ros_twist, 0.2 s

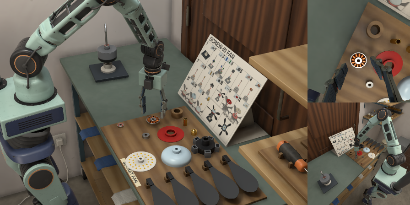R 465 -66 65, 0 0 -100, 59 -80 0, 72. Base. Camera -299 -1432 1122, 41 73 -54, 87 -49 -1

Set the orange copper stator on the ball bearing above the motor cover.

twist: {linear: {x: 0.001, y: 0.004, z: -0.068}, angular: {x: 0.00, y: 0.00, z: 0.00}}
gripper: {position: 0.072}
cmd_vel: {linear: {x: 0.000, y: 0.000}, angular: {z: 0.00}}
